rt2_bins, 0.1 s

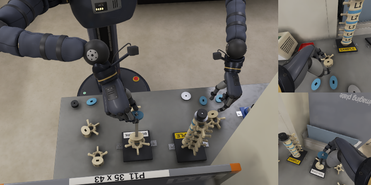R 646 -53 244, 13 44 -89, 96 -27 1, 16, tips 15 25 125, 15 68 126, 6 44 68, -10 42 61, -22 40 55. L 614 296 75, 3 -45 -89, -100 -6 0, 27, tips 15 -18 125, 15 -76 126, 6 -44 74, -10 -40 66, -21 -39 60. Base. Camera 1014 -174 926, -53 19 -82, 33 94 1

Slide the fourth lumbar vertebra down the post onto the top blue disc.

0 128 128 126 128 128 128 254 128 128 128 128 128 128 128 128 128 128 128 128 128 128 128 128 128 128 128 128 128 184 128 128 128 128 128 128 128 128 128 128 128 128 128 128 128 128 128 128
